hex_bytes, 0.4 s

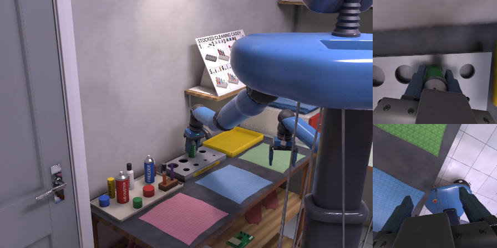R 447 846 1693, 0 100 0, 99 0 -11, 94. L 29 863 1881, -14 97 20, 82 0 57, 40. Base. Camera 938, 0 36 93, 100 0 0

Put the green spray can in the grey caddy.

8008008008008008000007F18008447F28137FDAB9800800800
